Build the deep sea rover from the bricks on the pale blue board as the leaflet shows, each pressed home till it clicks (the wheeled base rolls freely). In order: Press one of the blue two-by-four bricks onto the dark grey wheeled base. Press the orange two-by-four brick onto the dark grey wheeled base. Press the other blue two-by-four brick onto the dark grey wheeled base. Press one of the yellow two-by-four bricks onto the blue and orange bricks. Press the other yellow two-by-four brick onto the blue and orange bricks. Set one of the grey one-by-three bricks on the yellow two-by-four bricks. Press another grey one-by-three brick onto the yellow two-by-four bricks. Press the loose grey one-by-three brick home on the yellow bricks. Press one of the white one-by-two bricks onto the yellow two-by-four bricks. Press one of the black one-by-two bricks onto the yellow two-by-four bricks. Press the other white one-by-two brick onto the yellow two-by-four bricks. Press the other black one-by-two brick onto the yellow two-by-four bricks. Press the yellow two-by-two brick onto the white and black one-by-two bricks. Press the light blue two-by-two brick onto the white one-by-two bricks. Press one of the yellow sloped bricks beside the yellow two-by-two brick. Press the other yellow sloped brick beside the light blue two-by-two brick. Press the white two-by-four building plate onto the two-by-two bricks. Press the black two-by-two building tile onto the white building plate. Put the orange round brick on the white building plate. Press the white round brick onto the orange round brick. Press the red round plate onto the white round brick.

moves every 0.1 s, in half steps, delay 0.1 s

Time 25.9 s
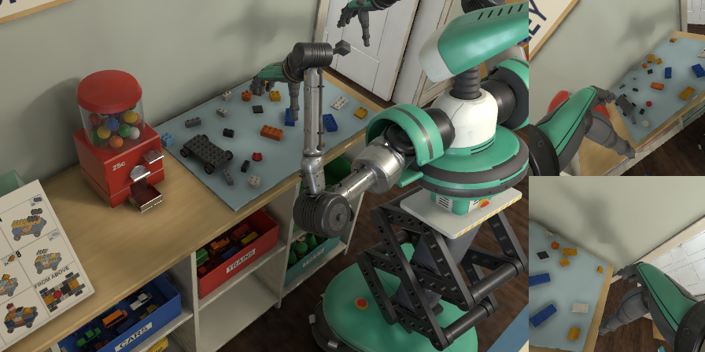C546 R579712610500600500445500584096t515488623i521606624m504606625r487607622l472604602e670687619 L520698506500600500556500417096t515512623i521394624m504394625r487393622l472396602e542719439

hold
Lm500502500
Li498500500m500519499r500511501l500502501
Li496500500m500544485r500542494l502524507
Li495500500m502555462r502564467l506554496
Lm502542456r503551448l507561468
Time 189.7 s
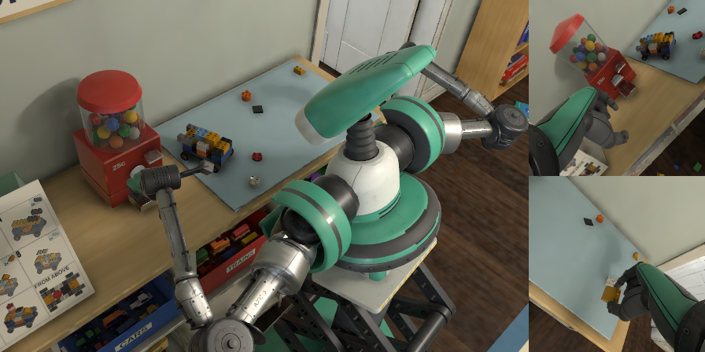C546 R585757592498600501420498560014t515527624i516568625m507543571r490540563l479540557e672729528 L451737456500600500545500411029t515483624i515423625m506456574r490459566l478461560e492722363

R383480436500442500500m500500497r500500497l500500498e467480592
R384494435500442500500m500500497r500500497l500500498e451478598
R381488438499442501500e440472603
R381488438499444501500m500500497r500501497l500501498e426468605
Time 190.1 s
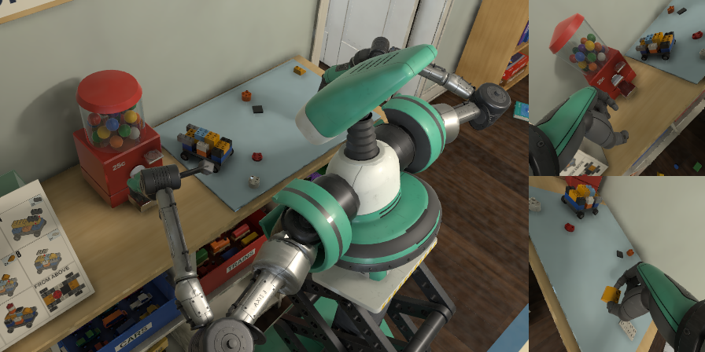C546 R562753579499600501403499523014t515527624i516568625m507543567r490540559l479540554e665725547 L451737456500600500545500411029t515483624i515423625m506456574r490459566l478461560e492722363

R381488438499444501500
R383488436499442501500
R381488438499442501500m500501498r500501499l500501498
R381488438500442503500
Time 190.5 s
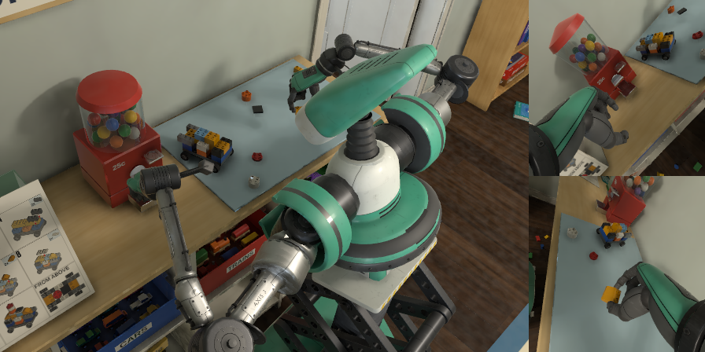C546 R538750566499600500402499482014t515527624i516568625m507543564r490541557l479541552e647718568 L451737456500600500545500411029t515483624i515423625m506456574r490459566l478461560e492722363

R381490438500444503500
R381490438500444503500m500501500r499501499e353472547
R380488439499442501500e344470531
R378488438499442501500
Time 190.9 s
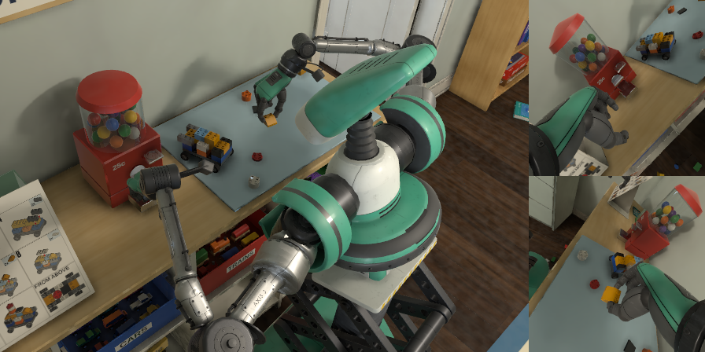C546 R511747551499600500419499441015t515527624i516568625m507545563r490542556l478542551e610710582 L451737456500600500545500411029t515483624i515423625m506456574r490459566l478461560e492722363

R381488438499444501500
R391490442500448503500
R403492450500454503500e368500471
R435508467500470503500e416502476
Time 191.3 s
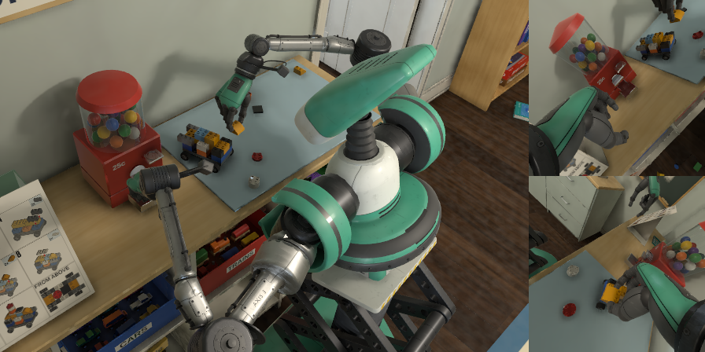C546 R491746540499600499444499417015t515527624i516568625m507545563r490542556l478542551e586709580 L451737456500600500545500411029t515483624i515423625m506456574r490459566l478461560e492722363

R467520481500484503500
R490518495
hold
hold
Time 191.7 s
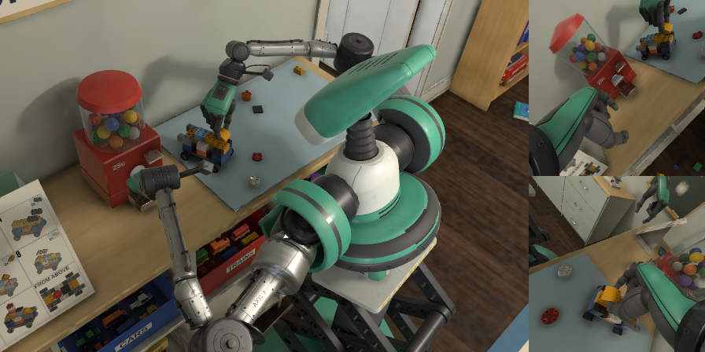C546 R484748536498600499453498412015t515527624i516568625m507545563r490542556l478542551e574710577 L451737456500600500545500411029t515483624i515423625m506456574r490459566l478461560e492722363

R500500500500500500500
hold
hold
R500502500
R500506500
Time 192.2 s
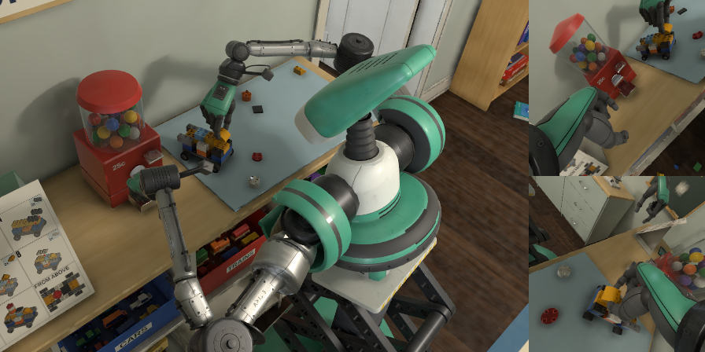C546 R484748536498600499453498412015t515527624i516568625m507545563r490542556l478542551e574710577 L451737456500600500545500411029t515483624i515423625m506456574r490459566l478461560e492722363

R500514500
R501520501500502500500
R501524501
R499522501
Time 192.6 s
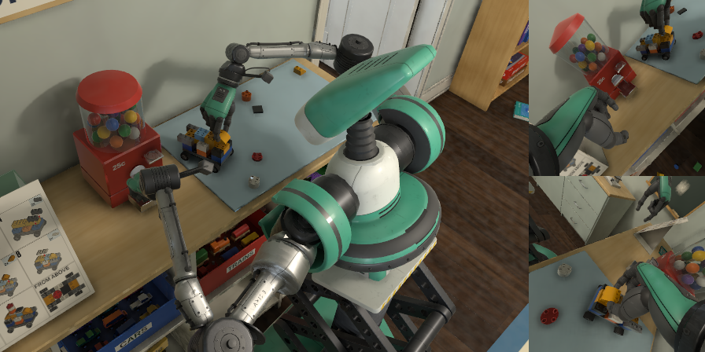C546 R484751536498600499453498412015t515527624i516568625m507545563r490542556l478542551e574712577 L451737456500600500545500411029t515483624i515423625m506456574r490459566l478461560e492722363

R497514500
R497508500
R499504499
R499504499
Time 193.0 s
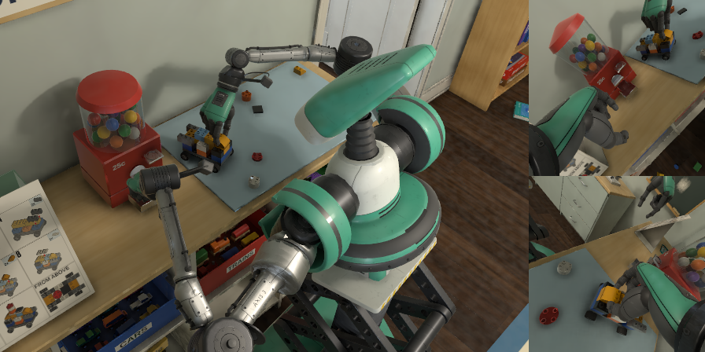C546 R483754536498600499452498412015t515527624i516568625m507545563r490542556l478542551e574713577 L451737456500600500545500411029t515483624i515423625m506456574r490459566l478461560e492722363

R499506499
R499508499
R500512500
R501516499
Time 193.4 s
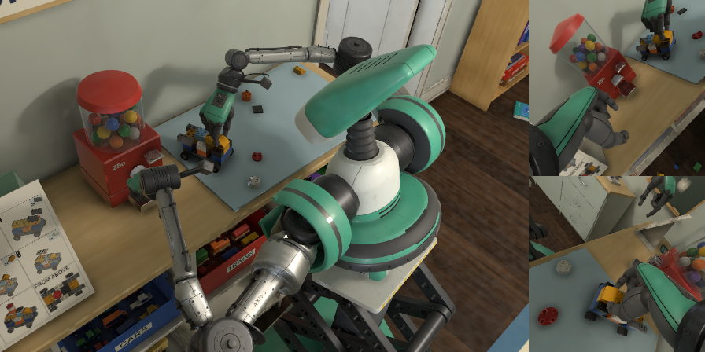C546 R483755536498600499452498412015t515527624i516567625m507545563r490542556l478542551e574714577 L451737456500600500545500411029t515483624i515423625m506456574r490459566l478461560e492722363

R503520500
R503522500
R501518501
hold
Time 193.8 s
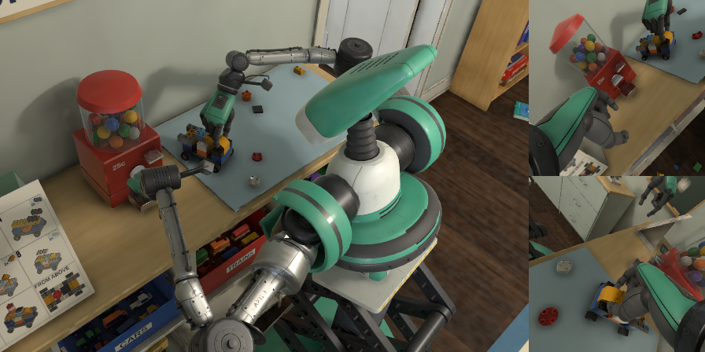C546 R483756536497600499452498412015t515526624i516567625m507545563r490542556l478542551e574715577 L452737456500600500545500411029t515483624i515423625m506456574r490459566l478461560e492722363

hold
hold
hold
R501508501
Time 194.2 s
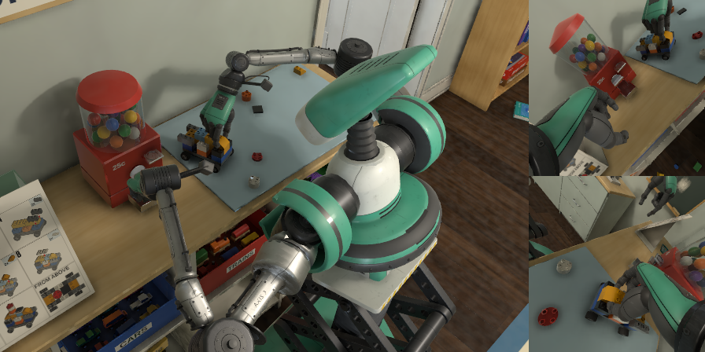C546 R483756536497600499452498412015t515526624i516567625m507545563r490542556l478542551e574715577 L452737456500600500545500411029t515483624i515423625m506456574r490459566l478461560e492722363

R501500501t502514497i502487497r500501500
R501498501t500505499i500496499
R501498501t500499500i500501500r500499500
R501496501t500499500r500499500
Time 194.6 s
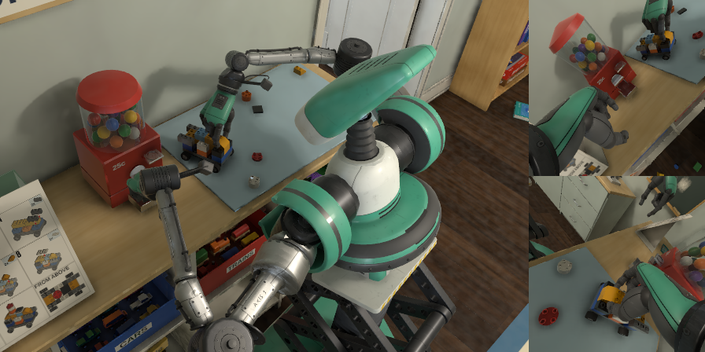C546 R483756536498600499452498412016t515526624i516568625m507545563r490542556l478542551e574715577 L451737456500600500545500411029t515483624i515423625m506456574r490459566l478461560e492722363

R500492500t500498500i500501500
R500474500t500498500e497480497
R504456504500502500500t500498500i500501500
R522456536500516500500t500493500i500506500m500499504r500499502l500499501
